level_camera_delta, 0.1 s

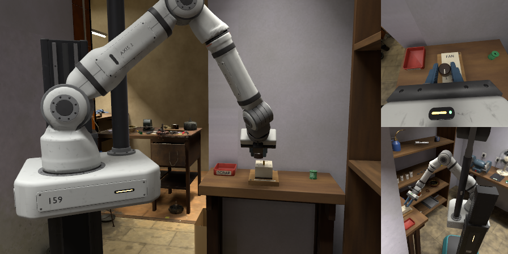R 234 222 1062, 18 65 74, 97 0 -24, 30. Base. Camera 323, 0 12 99, 100 1 0

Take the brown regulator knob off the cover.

R456517511500500500470 B500500500
